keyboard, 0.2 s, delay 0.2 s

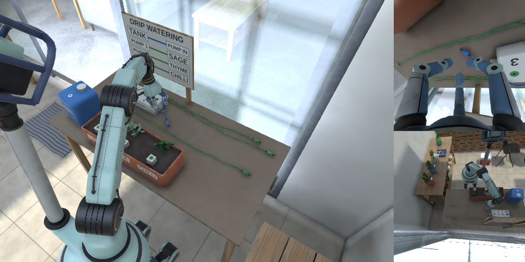R -186 943 926, 23 95 -20, -3 21 98, 30, tips 0 -23 146, 20 12 146, -20 12 147. Base. Camera 1855, 0 77 64, 100 0 0

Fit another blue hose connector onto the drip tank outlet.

> d15 f5 s13 k4 q2 j4
